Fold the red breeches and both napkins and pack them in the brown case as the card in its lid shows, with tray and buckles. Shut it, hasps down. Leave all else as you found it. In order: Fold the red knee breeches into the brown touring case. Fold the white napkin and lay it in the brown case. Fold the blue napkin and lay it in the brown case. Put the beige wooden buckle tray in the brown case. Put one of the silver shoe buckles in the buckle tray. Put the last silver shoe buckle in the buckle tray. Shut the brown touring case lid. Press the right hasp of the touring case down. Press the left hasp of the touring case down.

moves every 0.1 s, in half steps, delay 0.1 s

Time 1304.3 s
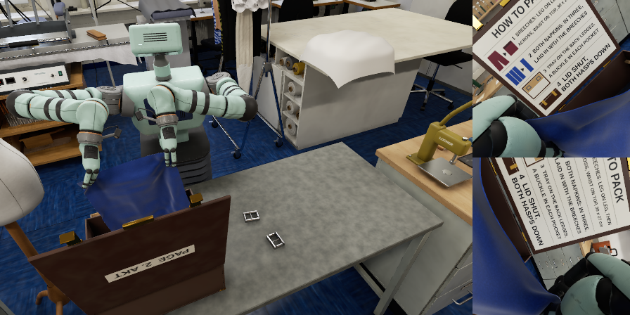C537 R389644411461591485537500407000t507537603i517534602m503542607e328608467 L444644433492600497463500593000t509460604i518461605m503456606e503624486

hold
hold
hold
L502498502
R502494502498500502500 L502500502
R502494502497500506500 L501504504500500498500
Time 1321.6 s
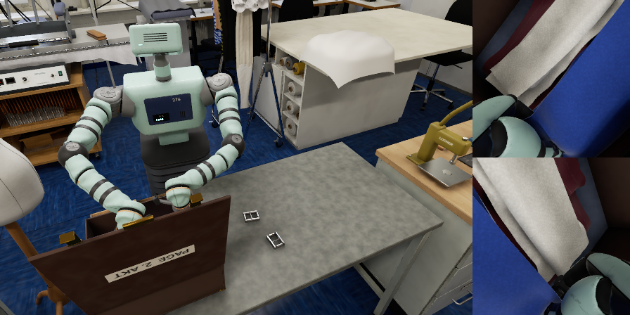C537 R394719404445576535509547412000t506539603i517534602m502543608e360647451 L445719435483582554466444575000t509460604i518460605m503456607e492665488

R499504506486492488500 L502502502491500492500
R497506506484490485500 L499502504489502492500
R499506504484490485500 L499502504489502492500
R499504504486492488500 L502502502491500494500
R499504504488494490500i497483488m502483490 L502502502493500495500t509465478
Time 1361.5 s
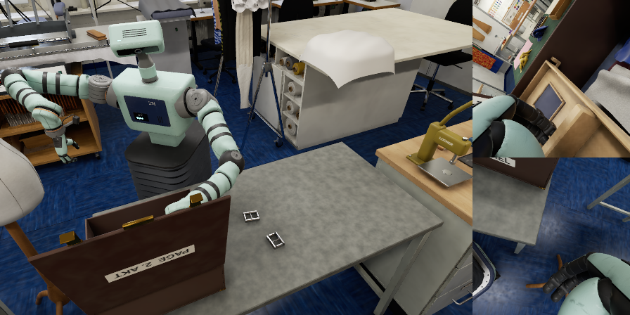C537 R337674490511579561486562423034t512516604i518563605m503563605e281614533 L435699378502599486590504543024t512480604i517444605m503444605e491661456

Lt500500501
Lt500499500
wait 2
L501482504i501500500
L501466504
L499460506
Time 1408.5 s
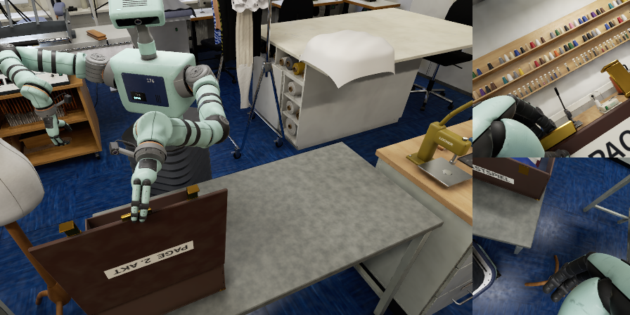C537 R336653490511579561486562423034t512516604i518563605m503563605e283593535 L448610351486577437467556576009t514469604i518444605m503451606e479625453

L492492527498500500500
L489492531
L487492534
L486492538498500498500t499496499i500502499m500505497
L486492540
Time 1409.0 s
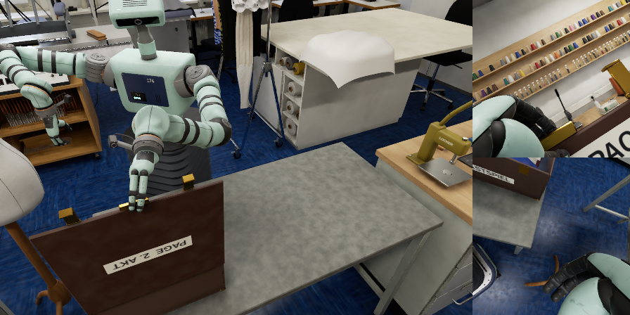C537 R336653490511579561486562423034t512516604i518563605m503563605e283593535 L445609357486576437467557575008t513468603i518444605m503451606e481629454

L483494544
L483496546
L483496546
L483496546500500500500
L483498546e501514504
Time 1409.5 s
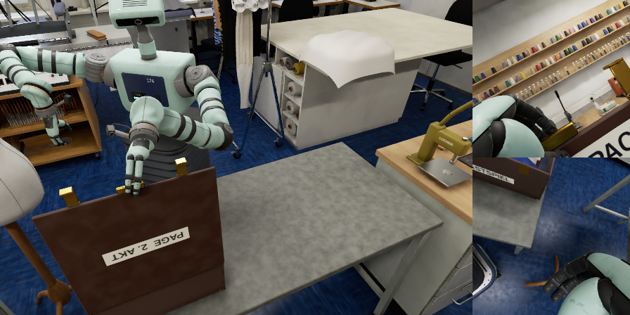C537 R336653490511579561486562423034t512516604i518563605m503563605e283593535 L440609369487576436468558575008t513469604i518446604m503452605e482634456

L483500546t500495499m501504499
L483502546500500500500
L483504546498500500500
L483506544t501494498i500501500m500504498
L481508544
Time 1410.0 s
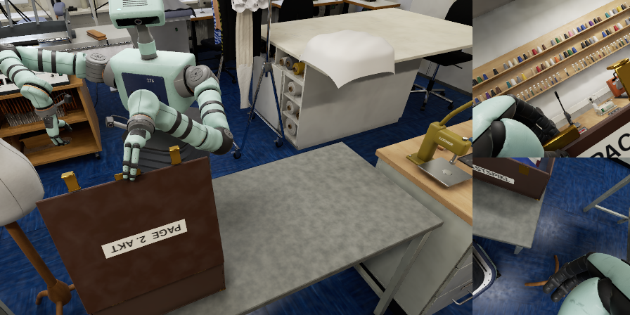C537 R336653490511579561486562423034t512516604i518563605m503563605e283593535 L435610381487575435468559574007t512469604i518446604m504452606e481640457

L481508544
L483510544
L481510544498500498500e491520505
L481512544e493520505
L483514544498500500500m500504498
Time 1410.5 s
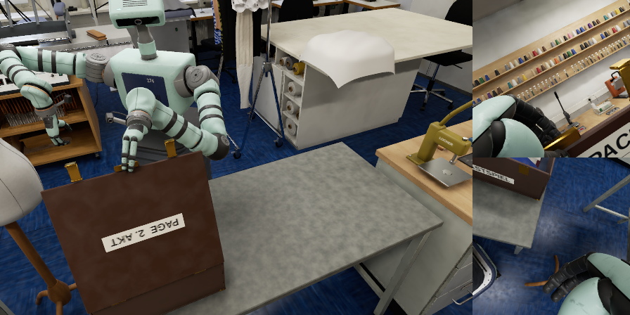C537 R336653490511579561486562423034t512516604i518563605m503563605e283593535 L430614392487574434468560574007t513469604i518447604m503453605e478646459

L483516542496500499500
L483518542
L483518542498500498500
L484520540498500498500
L484522538498500498500
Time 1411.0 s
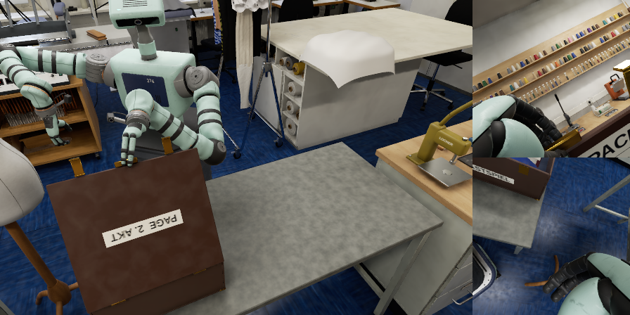C537 R336653490511579561486562423034t512516604i518563605m503563605e283593535 L425619404488573432469562572006t513469604i518447604m503453605e475654462

L484524538498500498500
L484524538498500500500
L486526536496500499500e496522516
L487526534496500497500e502518512
L487524530494500497500
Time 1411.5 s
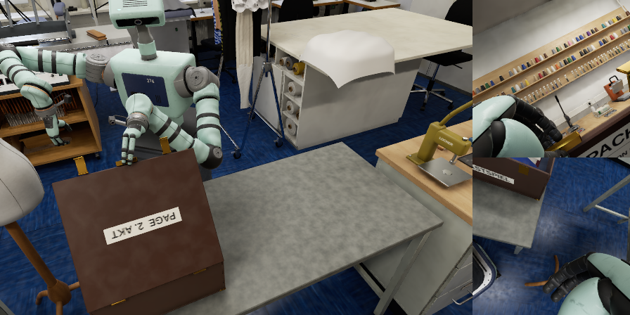C537 R336653490511579561486562423034t512516604i518563605m503563605e283593535 L420626414489571430470565570006t512469604i518447604m503453605e472662466

L490520525
L493516521496500497500t502494498
L496508514
hold
hold
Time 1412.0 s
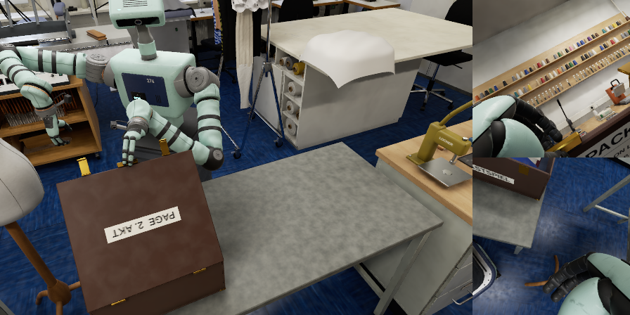C537 R336653490511579561486562423034t512516604i518563605m503563605e283593535 L418632420491568427471568567007t512470604i518447604m503453605e473666469

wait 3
L502496500
L502498498
hold
Lt502493498
hold
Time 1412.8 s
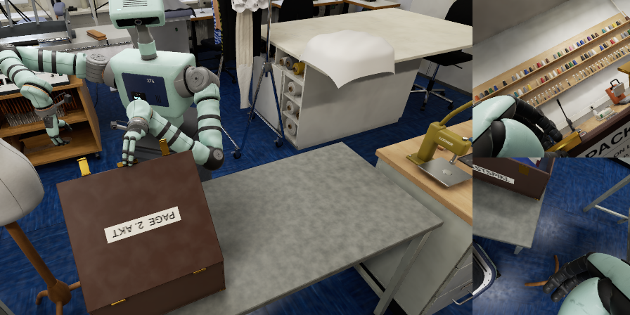C537 R336653490511579561486562422034t512516604i518563605m503563605e283593535 L418632419491568427471568568007t512470604i518447604m503454605e473666469

L500498502
L497504506
L494510511498498502500t503493498
L493516517496498499500
L491522521494500497500
L490526523494500499500
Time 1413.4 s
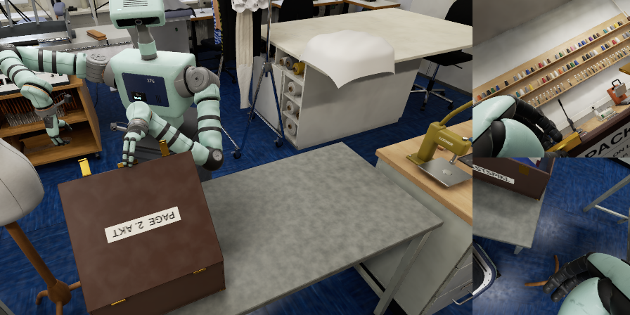C537 R336653490511579561486562423034t512516604i518563605m503563605e283593535 L417635422491567426471569566007t513470604i518447604m503454605e472668470

L490530525494500499500e512510512
L488530524494500497500
L490532523494500497500
L490532523492500497500
L491532521492500497500
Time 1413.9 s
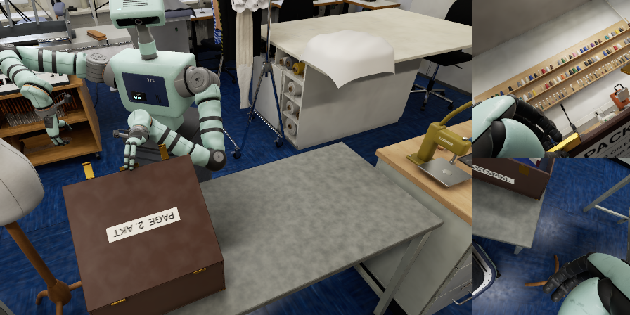C537 R336653490511579561486562423034t512516604i518563605m503563605e283593535 L414643428493563422473574562007t513470604i518447604m503454605e475671474

L491534521494500497500
L491534521494500497500
L491536519494500497500e509506507
L491534517494500499500
L493534517494500499500
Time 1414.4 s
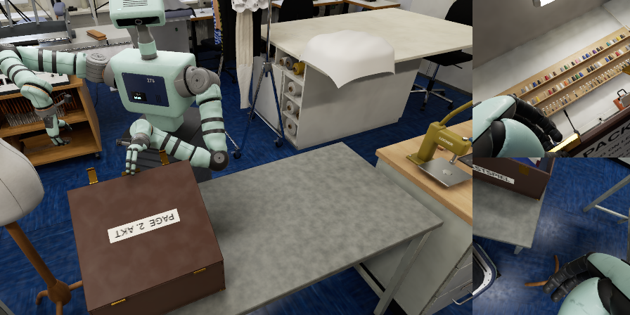C537 R336653490511579561486562423034t512516604i518563605m503563605e283593535 L412653434495558418475578557007t513470604i518447604m503454605e477674478

L493536517494502497500m500502500
L494536515492502497500
L494536513492500497500
L494536513492500497500
L494538513494500497500e501506508
